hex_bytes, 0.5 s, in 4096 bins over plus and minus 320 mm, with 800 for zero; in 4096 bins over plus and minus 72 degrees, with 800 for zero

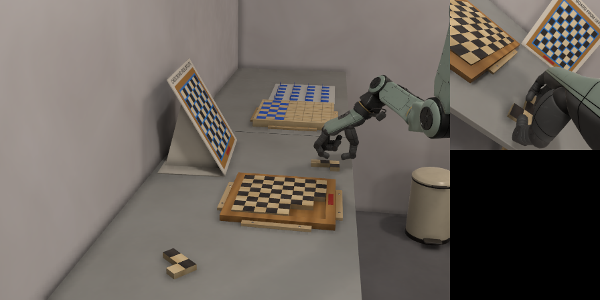R 348 627 1642, -4 100 0, -99 -4 15, 19, tips 23 30 129, 23 83 131, 8 52 89, -14 49 80. Base. Camera 660, 0 34 94, 100 0 0

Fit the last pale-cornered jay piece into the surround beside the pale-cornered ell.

7FB7FC88C8097FA801DC87FF8107F98007F37FA800800800800800800800800800
